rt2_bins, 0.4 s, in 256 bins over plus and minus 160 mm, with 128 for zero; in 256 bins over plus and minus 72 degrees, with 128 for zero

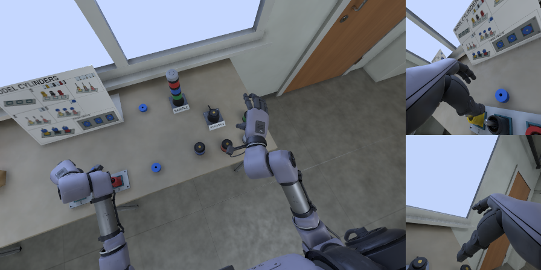R 457 -266 1124, 72 -13 -68, 57 -46 68, 96, tips 15 -12 123, 26 105 124, 5 106 125, -16 106 122, -40 102 103. L 483 416 988, 6 24 -97, -82 -54 -18, 63, tips 15 -9 125, 24 -88 126, 5 -88 125, -11 -40 66, -27 -38 60. Base. Camera 213 -19 1685, 34 -12 -93, -34 -94 0

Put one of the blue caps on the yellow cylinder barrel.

0 128 128 128 128 128 128 0 128 128 128 128 128 128 128 128 128 128 128 128 128 128 128 147 130 109 110 131 168 85 128 128 128 128 129 128 128 128 128 128 128 129 128 128 128 128 128 128
